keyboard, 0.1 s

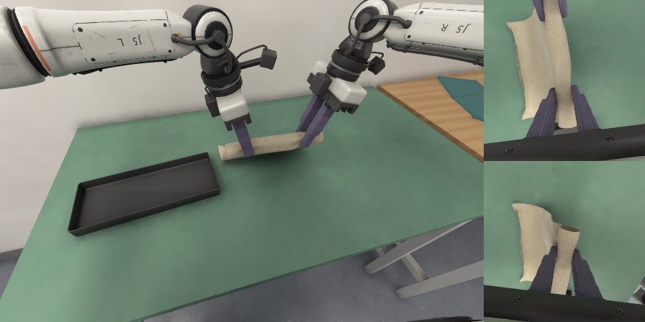R 155 343 391, -26 96 -5, 22 1 -98, 26. L 12 343 359, 25 97 6, 22 1 -98, 26. Base. Camera 451, 0 74 67, 100 0 0

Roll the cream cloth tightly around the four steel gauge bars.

R> d4 r17 s16 x10 L> d4 r17 s16 x26
